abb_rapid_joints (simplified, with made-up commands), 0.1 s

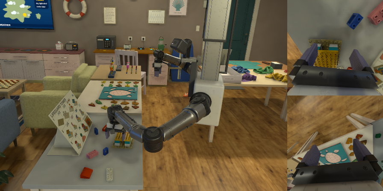R joints 107 74 -82 110 -76 111 -141, 420 -420 292, 0 0 -100, 0 100 0, 94. L joints 67 58 -65 100 79 -97 -50, 523 354 82, 0 0 -100, 100 2 0, 92. Torso joints 279. Base. Camera 65 1511 832, 22 -91 -36, -97 -25 2
T_ROB_R: MoveAbsJ [107.1,73.8,-81.8,109.8,-76.4,111.2,-141.0], v10, fine, tool0;
T_ROB_R: g_MoveTo 94.0;
T_ROB_L: MoveAbsJ [66.6,57.5,-64.6,100.1,78.7,-97.1,-49.8], v10, fine, tool0;
T_ROB_L: g_MoveTo 91.6;
Set_torso [278.5];
Set_base [0.0,0.0,0.0];

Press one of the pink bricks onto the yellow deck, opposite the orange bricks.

T_ROB_L: MoveAbsJ [68.5,55.8,-64.9,88.9,77.9,-96.5,-67.8], v500, fine, tool0;
T_ROB_L: g_MoveTo 55.1;
